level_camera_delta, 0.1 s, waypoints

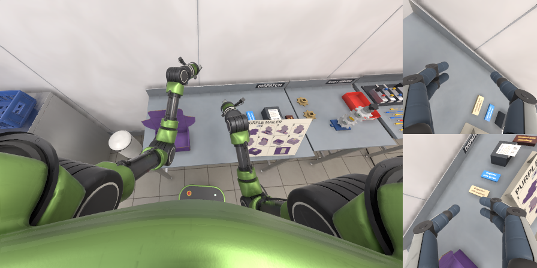R 177 624 470, 33 72 61, 66 29 -70, 36, tips 0 -27 145, 12 26 147, -12 26 147. L -57 563 663, -3 78 63, 79 -36 49, 77, tips 0 48 146, 12 -46 147, -12 -47 147. Base. Camera 962, 0 90 44, 100 0 0

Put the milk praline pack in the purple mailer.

R499499499500500501499t500500500i500500500m500499499 L499500499500500500501t500501500i500500500m500499500 B568414429
